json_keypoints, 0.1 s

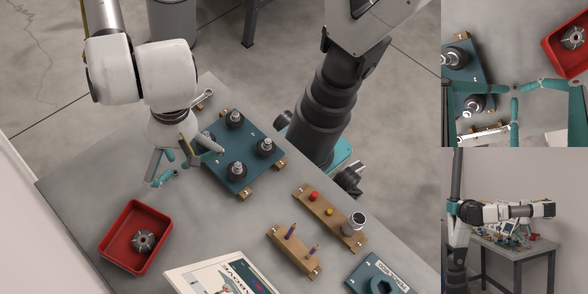R 529 1 6, 0 0 -100, 76 -65 0, 22, tips 0 -17 167, 15 9 167, -15 8 167. Camera 720 312 705, -36 -37 -86, -77 63 6
{"arm": {"points": [528.9, 0.5, 126.2, 513.6, 14.5, 6.2, 545.0, -12.7, 6.2], "thumb": [0.0, -17.5, 167.2], "index": [14.9, 8.7, 167.4], "middle": [-14.6, 8.3, 167.4]}}

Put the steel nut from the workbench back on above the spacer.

{"arm": {"points": [529.4, 1.3, 104.1, 515.9, 14.7, -16.0, 544.3, -11.9, -15.8], "thumb": [0.0, -16.1, 166.3], "index": [12.9, 7.7, 166.4], "middle": [-12.6, 7.3, 166.4]}}
